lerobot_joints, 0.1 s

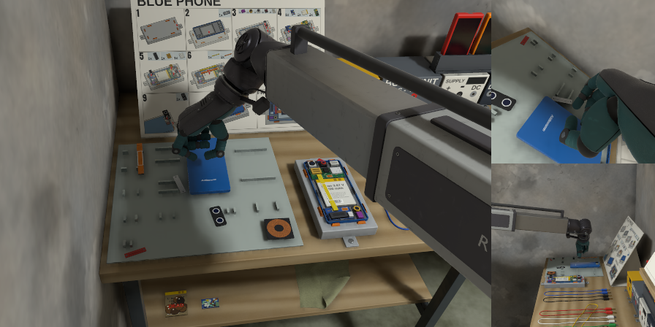R joints 52 80 241 36 -78 -84, 566 -489 53, -6 5 -100, 90 44 -3, 0, tips 17 34 104, 19 62 104, 7 36 87, -9 32 79, -18 32 70. Torso joints 680. Base. Camera 356 107 588, 15 -74 -65, -97 -25 6
{"j1.pos": 52.2, "j2.pos": 80.0, "j3.pos": 240.9, "j4.pos": 36.2, "j5.pos": -78.3, "j6.pos": -83.7, "grip.pos": 0, "thumb_x.pos": 17.5, "thumb_y.pos": 34.4, "thumb_z.pos": 103.8, "index_x.pos": 18.8, "index_y.pos": 61.9, "index_z.pos": 104.3, "middle_x.pos": 6.7, "middle_y.pos": 36.1, "middle_z.pos": 86.5, "ring_x.pos": -8.7, "ring_y.pos": 31.8, "ring_z.pos": 78.7, "little_x.pos": -18.1, "little_y.pos": 32.0, "little_z.pos": 70.3, "t1.pos": 680.5, "forward.pos": 0.0, "left.pos": 0.0, "turn_left.pos": 0.0}

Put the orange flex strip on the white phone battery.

{"j1.pos": 49.4, "j2.pos": 80.2, "j3.pos": 269.3, "j4.pos": 38.1, "j5.pos": -77.0, "j6.pos": -81.8, "grip.pos": 0, "thumb_x.pos": 16.7, "thumb_y.pos": 34.0, "thumb_z.pos": 104.5, "index_x.pos": 18.2, "index_y.pos": 62.4, "index_z.pos": 104.8, "middle_x.pos": 6.7, "middle_y.pos": 35.8, "middle_z.pos": 86.2, "ring_x.pos": -8.8, "ring_y.pos": 31.7, "ring_z.pos": 78.3, "little_x.pos": -17.8, "little_y.pos": 32.0, "little_z.pos": 70.5, "t1.pos": 680.5, "forward.pos": 0.1, "left.pos": 0.0, "turn_left.pos": 0.0}
